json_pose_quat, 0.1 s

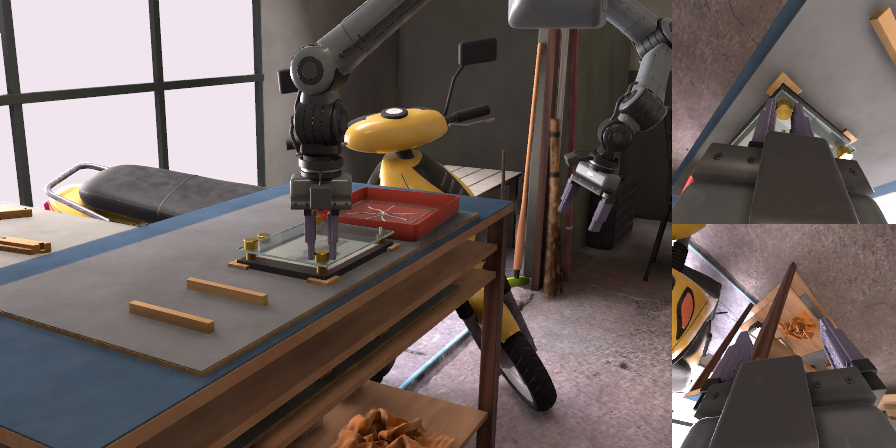R -67 -121 832, 30 0 -95, -73 65 -23, 94. L 281 623 917, 0 0 -100, 93 36 0, 24. Base. Camera -167 1670 1260, 36 -90 -25, -93 -37 0
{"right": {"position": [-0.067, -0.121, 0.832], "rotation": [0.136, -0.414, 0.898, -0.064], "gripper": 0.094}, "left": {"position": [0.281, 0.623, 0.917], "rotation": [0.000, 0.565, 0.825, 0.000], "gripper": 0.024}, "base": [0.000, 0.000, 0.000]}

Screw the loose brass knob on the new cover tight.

{"right": {"position": [-0.067, -0.121, 0.831]}, "left": {"position": [0.281, 0.623, 0.918], "gripper": 0.039}}
